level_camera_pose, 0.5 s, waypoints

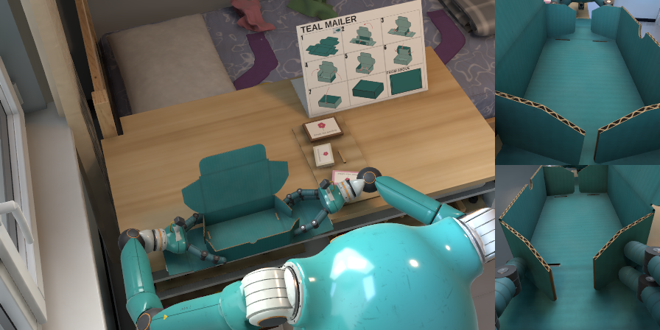R 80 1541 1105, -91 31 -29, -30 0 95, 80, tips 0 -52 151, 12 47 150, -12 43 149. L -141 1543 1045, 91 30 27, 29 0 -96, 126, tips 0 85 139, 12 -65 148, -12 -64 147. Base. Camera 2374, -3 76 64, 100 3 0
R520885526409531471470500595080t500500500i500500500m500500500 L465886511591530527529500404126t500500500i500500500m500500500 B500500500

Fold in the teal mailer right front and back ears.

R518885526409530471470500595073t500503495i500493497m500496497 L465886511591530527529500404118t500480508i500512503m500532502
